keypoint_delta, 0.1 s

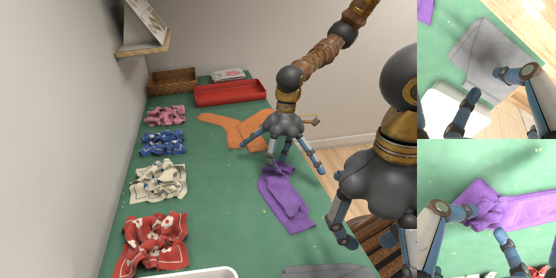R 179 589 768, -13 98 -16, -62 -20 -76, 44, tips 0 -32 179, 146 0 158, 0 32 179, -146 0 157. L 229 415 306, 0 100 0, 100 0 -3, 35, tips 0 28 179, 146 0 157, 0 -27 178, -143 0 160. Base. Camera 644, -5 52 85, 99 10 0

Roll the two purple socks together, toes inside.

R510498513503497506516505507t500500500i500500500m500500500r500500500 L500500500t500500499i500500500m500500500r496500497 B500500500
